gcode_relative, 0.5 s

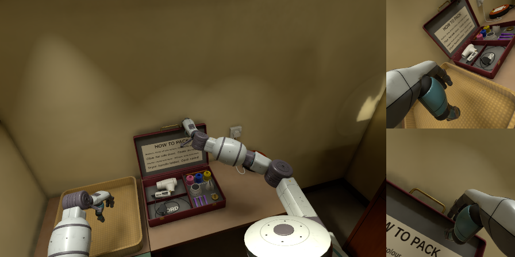R 1070 92 381, 70 1 -71, 71 2 70, 32, tips 21 33 153, 30 86 155, 6 86 155. L 700 613 225, 0 1 -100, -91 42 0, 66, tips 22 -15 154, 30 -101 155, 5 -101 154. Base. Camera -149 355 1249, 80 -21 -57, -27 -96 -3

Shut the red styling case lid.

T1 G91 G1 X-38.0 Y-0.8 Z6.1 A0.0 B0.0 C0.0 S18.1
T1 M100 (index) 0.1 -3.0 -0.4
T1 M100 (middle) -0.2 -3.1 -0.6
